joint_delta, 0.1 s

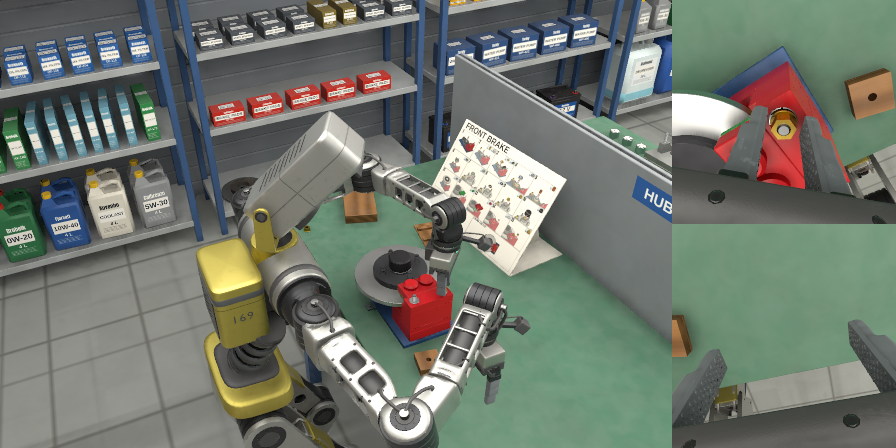R joints 93 85 -80 122 97 -101 -142, 329 -362 132, 0 -1 -100, -1 -100 1, 100. L joints 99 -4 -87 75 -82 95 -145, 410 -100 145, 0 0 -100, -71 -70 0, 28. Torso joints 378. Base. Camera -223 -1075 1149, 29 76 -58, 92 -39 -5

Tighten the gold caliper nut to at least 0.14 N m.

R502500501499502498500500 L514502485501518487791500 T499 B500500500
